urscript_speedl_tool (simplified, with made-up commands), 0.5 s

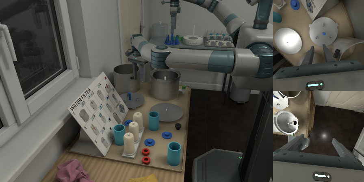R 268 386 1659, 0 100 0, 25 0 97, 128. L -4 616 1292, 1 100 0, -79 1 62, 39. Base. Camera 790, -1 48 88, 100 3 0

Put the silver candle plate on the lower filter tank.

right: speedl(in_tool([0.000, 0.000, 0.000, 0.00, 0.00, 0.00]), a=5)
right: rq_move(0)
left: speedl(in_tool([0.062, 0.065, 0.109, 0.01, 0.01, -0.17]), a=5)
left: rq_move(178)
set_base([0.000, 0.000, 0.000])
